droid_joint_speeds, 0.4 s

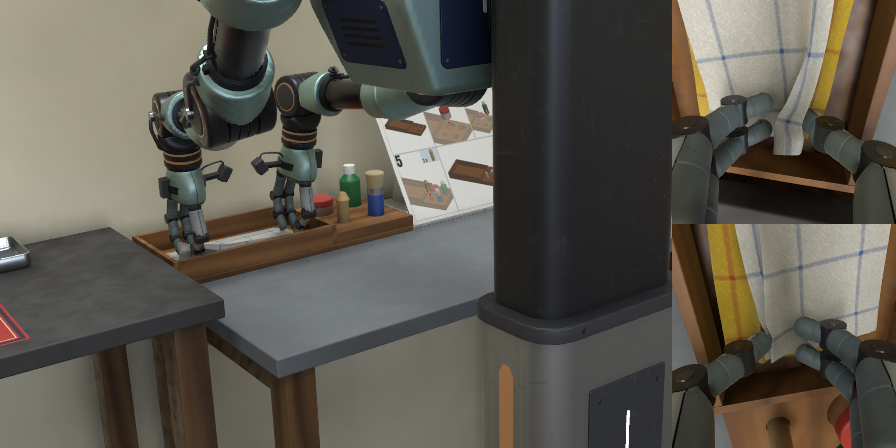R joints 44 -13 41 -8 -75 9, 659 -97 44, 18 5 -98, 98 0 18, 17, tips 0 -18 145, 12 15 146, -12 17 146. L joints 44 -13 40 -8 -75 9, 659 97 43, 17 -5 -98, -99 0 -17, 18, tips 0 19 145, 12 -16 147, -12 -16 147. Torso joints 787. Base. Camera -723 655 510, 82 -50 -29, -53 -84 -5

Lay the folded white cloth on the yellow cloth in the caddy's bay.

[0.02, 0.01, 0.01, 0.04, -0.06, -0.01, 0.83, 0.000, 0.000, 0.000, 0.000, 0.000, 0.000, 0.000, 0.000, 0.000, 0.00, 0.00, 0.06, 0.00, -0.06, 0.00, 0.82, 0.000, 0.000, 0.000, 0.000, 0.000, 0.000, 0.000, 0.000, 0.000, 0.000, 0.000, 0.000, 0.000]
